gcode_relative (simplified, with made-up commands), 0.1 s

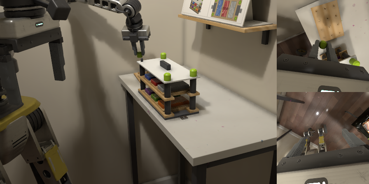R 348 -205 295, 0 0 -100, 0 -100 0, 110. L 227 575 155, -3 34 -94, 100 9 0, 23. Base. Camera 701 -591 465, -36 86 -37, 93 37 -5

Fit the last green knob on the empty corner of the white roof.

T2 G91 G1 X8.5 Y-17.5 Z8.5 A0.4 B-0.2 C-2.4 S14.6
